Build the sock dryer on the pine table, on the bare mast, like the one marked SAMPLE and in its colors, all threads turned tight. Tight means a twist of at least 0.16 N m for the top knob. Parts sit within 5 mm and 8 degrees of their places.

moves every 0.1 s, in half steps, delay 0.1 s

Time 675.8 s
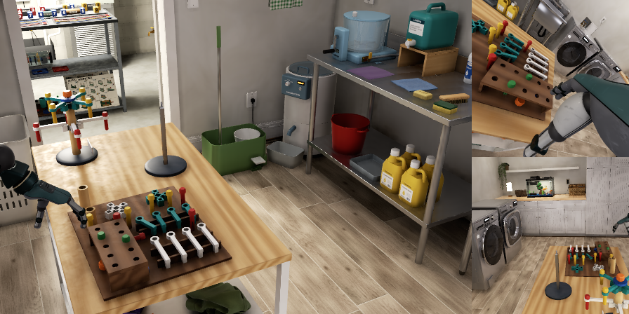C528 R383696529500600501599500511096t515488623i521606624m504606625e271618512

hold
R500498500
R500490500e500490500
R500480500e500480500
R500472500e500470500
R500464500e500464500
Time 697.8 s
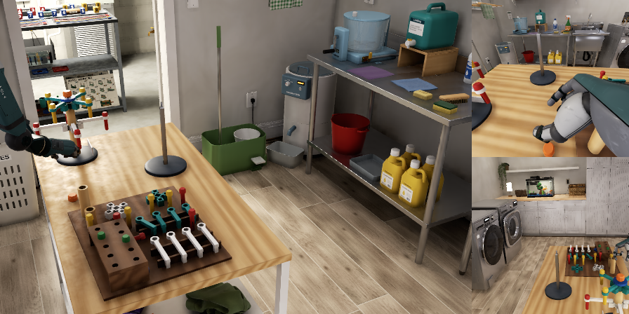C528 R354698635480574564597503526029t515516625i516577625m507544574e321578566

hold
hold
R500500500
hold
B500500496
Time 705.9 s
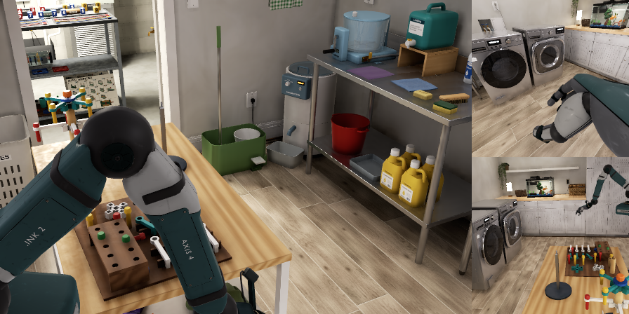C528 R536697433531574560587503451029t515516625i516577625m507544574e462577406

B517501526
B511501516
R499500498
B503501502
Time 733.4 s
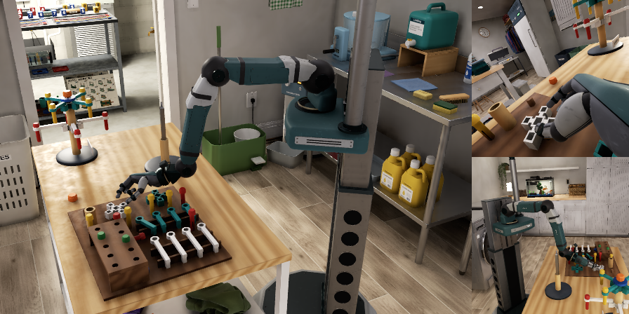C528 R404732619443545432423500564021t515521624i515572625m506544575e484629643

R501534504502500498500
R500528502
R500516502500500500500
hold
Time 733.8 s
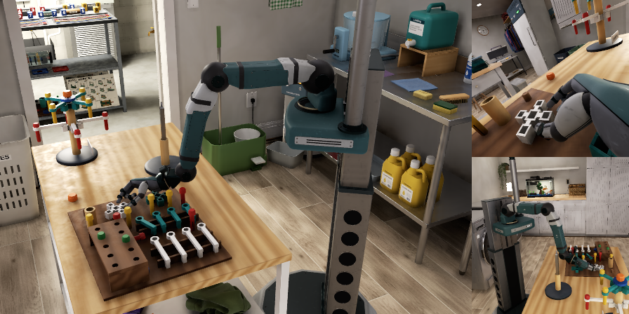C528 R404739620443546432423500564021t515521624i515572625m506544575e484634643

hold
R500500500t500504500i500496500
hold
Rt500504500i500496500
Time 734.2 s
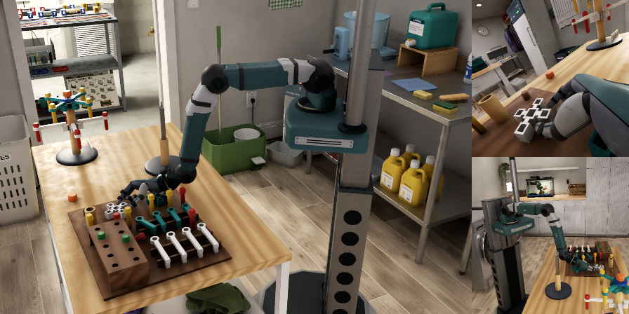C528 R404739620443546432423500564017t515524624i515569625m506544575e484634643

Rt500503500i500496500
Rt500503500i500496500
Rt500503500i500496500
Rt500503500i500496500
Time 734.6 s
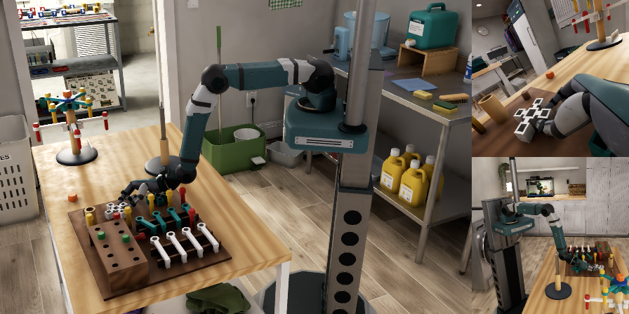C528 R404739620443546432423500564012t515527624i516564625m506544575e484634643

Rt500503500i500495500
Rt500503500i500495500
Rt500501500i500498499m500500499
Rt500503499i501497498m500500497
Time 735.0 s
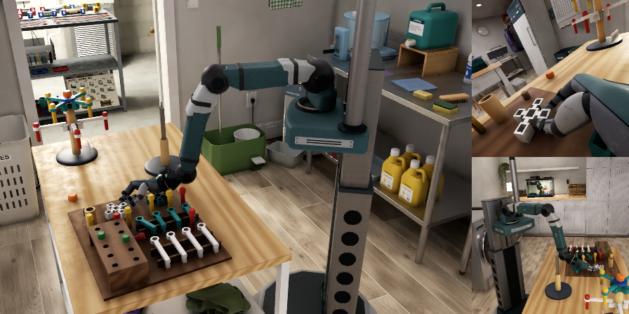C528 R404739620443546432423500564009t515528624i515562626m506544574e484634643

Rt500506499i501495499
Rm500500497
Rt500505499m500500497
hold
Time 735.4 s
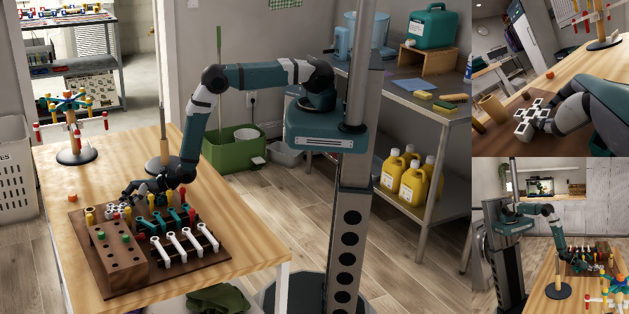C528 R404739620443546432423500564008t515529624i516562626m507544570e484634643

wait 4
R500500498
hold
hold
hold
R500500500511496492500
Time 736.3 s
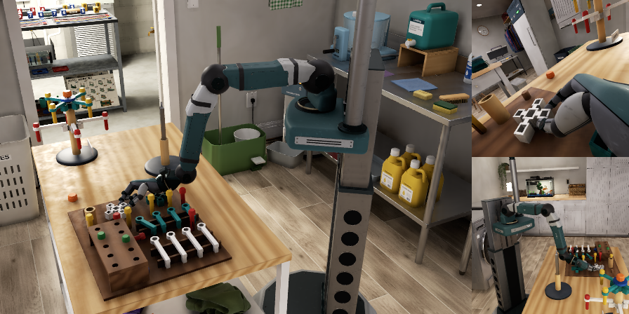C528 R404739619443546432423500564008t515529624i516561626m507544569e484634643

R496498501521492482500
R492496501534486474500
R490494500542480471500
R492496501531484479500
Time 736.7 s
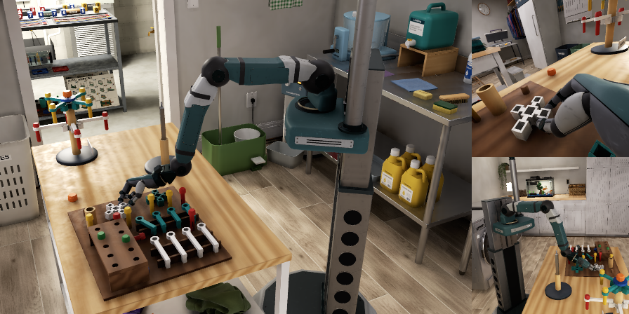C528 R403739620458568440417499556008t516529624i516561626m507544569e485625643

R498500500511494492500
R504506499486508510500
R508510501465518524500
R510510500462518527500
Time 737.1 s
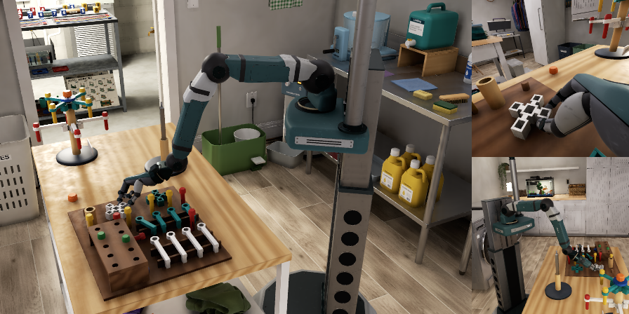C528 R403739620454563437419499559008t516529624i516561626m507544569e484628643

R508508501469512521500
R504504499482506513500
R502502500
hold
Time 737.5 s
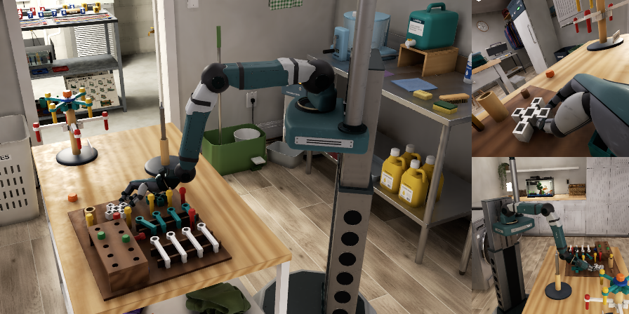C528 R404740619445548432423500563008t516529624i516561626m507544569e484634643

hold
R504478510500502500500t500509498i501491497m500500499
R508454523500504500500t501516495i503484494m500500498
R518430550500508500500t502522493i503479492m500500497
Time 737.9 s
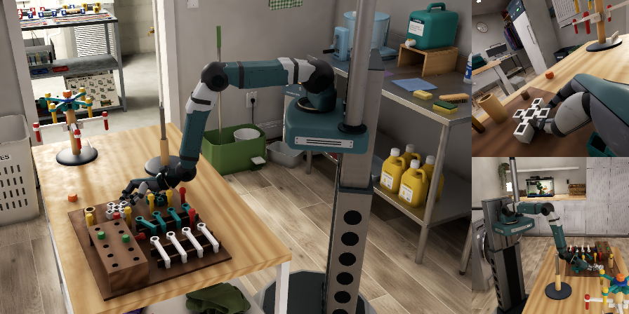C528 R405735622444548433423500564008t515530624i516560626m507544568e484629644

R531420576500512500500m500500497
R537414589502514500500m500500497
R537414591502516500500i504480492m500500497
R537414591500516500500
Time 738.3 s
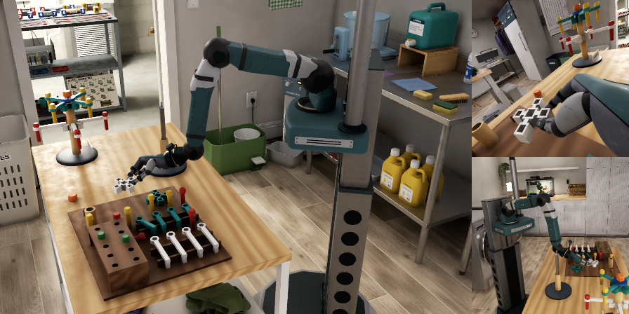C528 R412718639438549439430499571007t515530624i516560626m507544565e487610653

R537414591500516502500
R538412593502518502500
R538414593502518500500m500501499
R538414593502518500500
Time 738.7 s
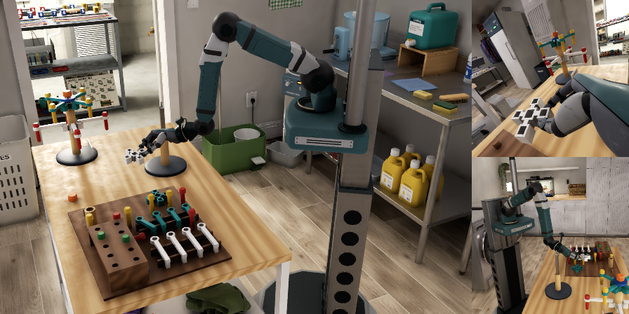C528 R419700658431550448439498579007t515531624i518560626m507544563e495592662

R538414593502518500500
R538414593500520500500
R538414595500520500500t504521493
R538416593502520500500
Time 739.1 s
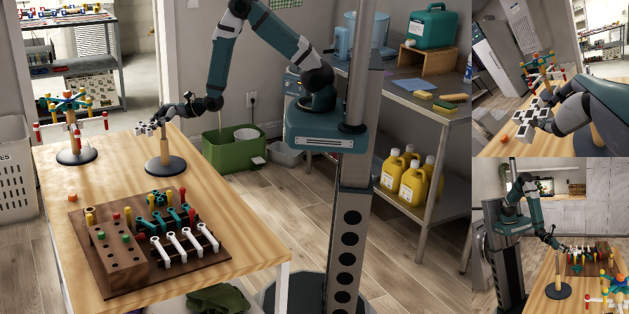C528 R427683678424550458451498587007t514531624i518560626m507545563e509576670

R538418593502520500500
R538428593502520500500
R535442590502520500500
R528478572500516500500
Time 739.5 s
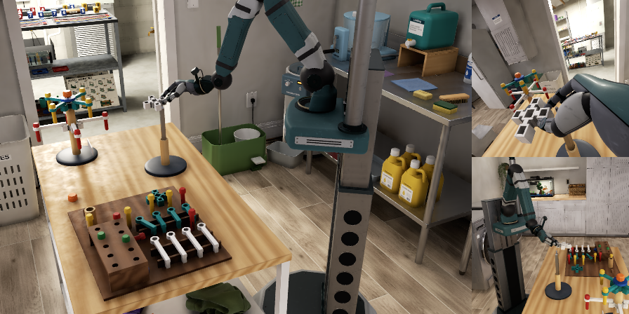C528 R435668697419551470463497593007t515531624i518560626m507545563e525565674

R518508550500512500500t505521493
R508516527
hold
hold
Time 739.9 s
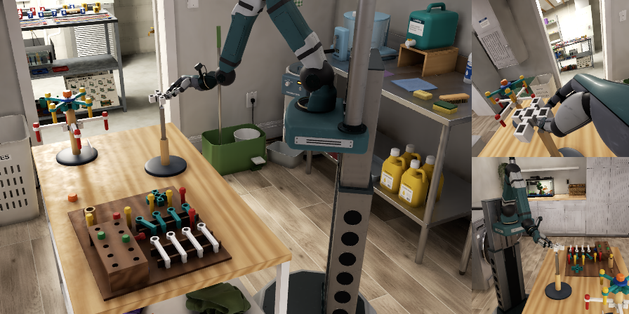C528 R437669704418551474468497595007t517530624i518560626m507545563e525566676

hold
R503508504494504503500
R507518505488506504500
R507528503488506504500
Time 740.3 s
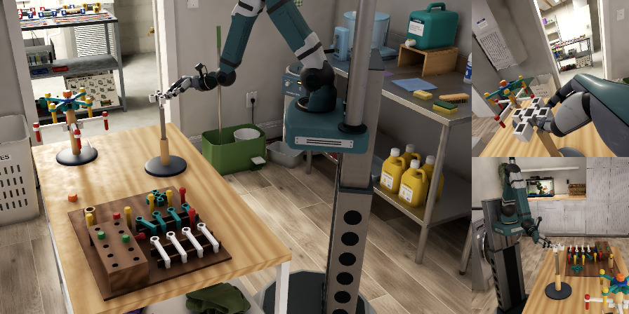C528 R438671704417549474470501596007t517530624i518560626m507545563e523567677

R504534501490504504500
R500536502
R500530502
R500526500
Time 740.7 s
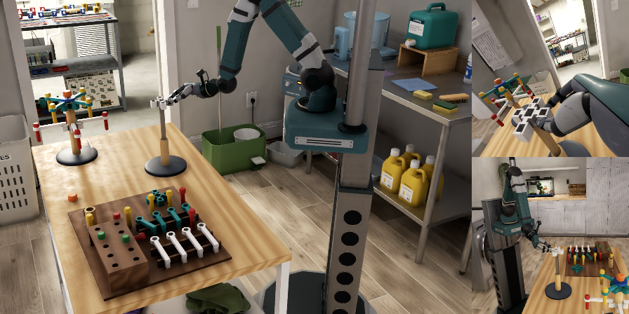C528 R438677704415546474472504596007t517530624i518560626m507545563e518571679

R500522498
R498514498
R500504500
hold
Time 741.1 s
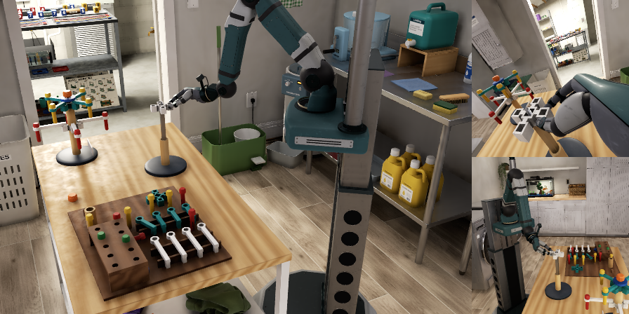C528 R438680704415546474472504596007t517530624i518560626m507545563e515573680

hold
R500510500
R500522500
R500542500
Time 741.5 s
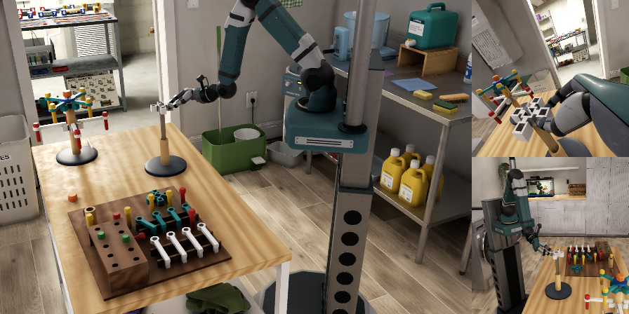C528 R438682704415546474472504596007t517530624i518560626m507545563e514575681

R500556500
R500568500
R500574500
R500578500
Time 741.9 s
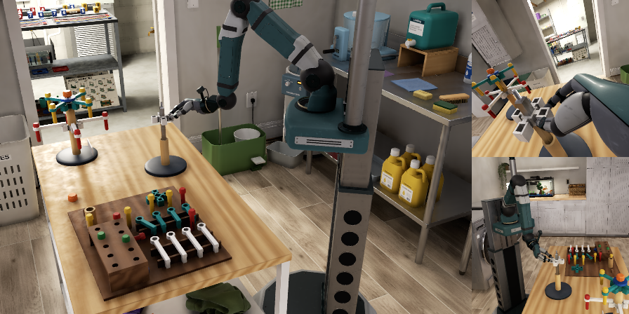C528 R438696704415546473472504596007t517530624i518560626m507545563e505586685

R500574500
R502564502
R502550502
R502528502
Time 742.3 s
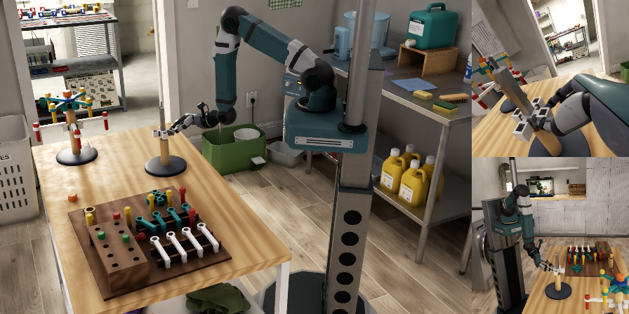C528 R438709704415546474472504596007t517530624i518560626m507545563e498599688

hold
hold
R500500500
Rt503516495i501485494
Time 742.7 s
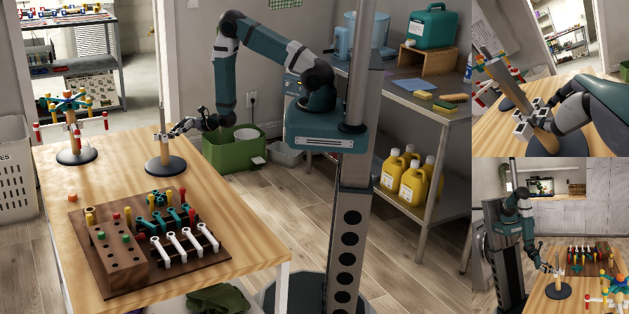C528 R438711704415546474472504596007t517530624i518560626m507545563e497600688

Rt501505499i500495499
Rt500499500i500501500
Rt500497500i500503500
Rt500495500i500504500
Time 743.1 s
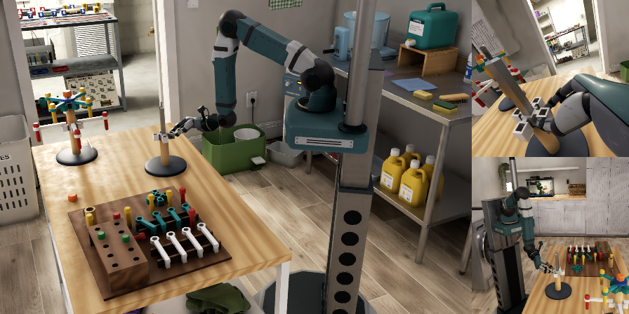C528 R438711704415546474472504596011t517528625i517563626m507545563e497600688

Rt499491500i499511500m500499505
Rt499494500i499509500m500499506
Rt499497500i499505500m500500506
Rt499500500i499501500m500500506
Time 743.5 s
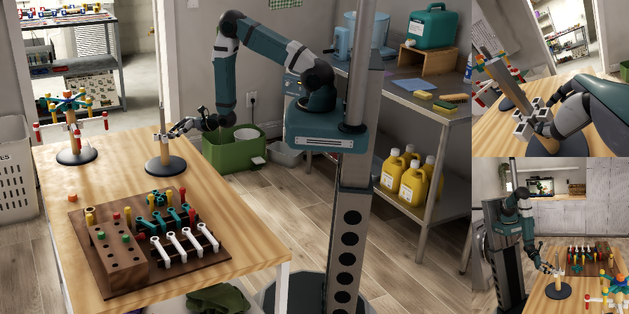C528 R438711704415546474472504596022t516521625i516572626m507544569e497600688

Rm499499505
hold
Rm500500502
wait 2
Rt500499500i499501500
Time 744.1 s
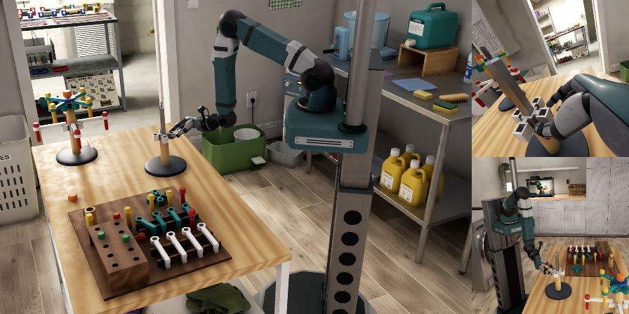C528 R438711704415546474472504596021t515521625i516572626m506544574e497600688

Rt500492501i499509501
Rt499480502i499519501
Rt500474500i500527499
Rt500476497i500522497
Ri501514497
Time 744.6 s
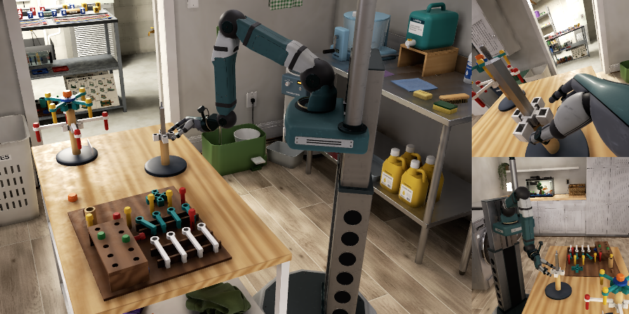C528 R438711704415546474472504596057t515499626i515597626m506544574e497600688

hold
Rt500497499
hold
R500486500t500511501i499488501
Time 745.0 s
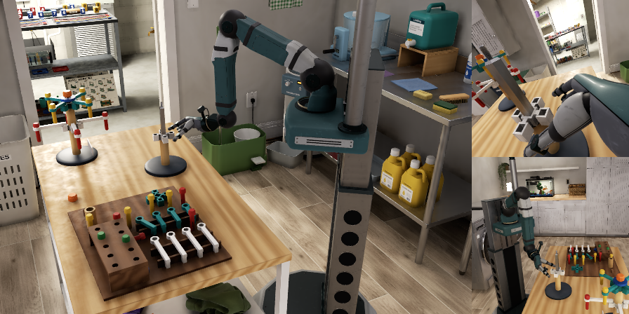C528 R438711704415546474472504596071t515488623i516605624m506544574e497600688

R502460498502500500500t500516500
R505454481513490490500t500514498i500488499
R514472451532474474500t500510493i500488489
R519494430545460464500t501512486i501486483
